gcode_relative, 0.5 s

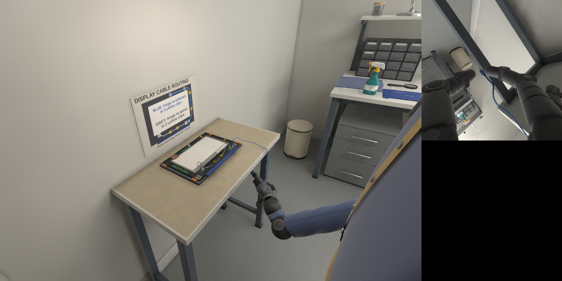R 630 -504 625, 65 -72 -24, 67 40 62, 83, tips 0 -46 177, 15 -4 167, -15 122 159. Base. Camera 164 330 1468, 61 -59 -52, -72 -70 -5

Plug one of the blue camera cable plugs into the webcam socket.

G91 G1 X3.0 Y-8.0 Z0.9
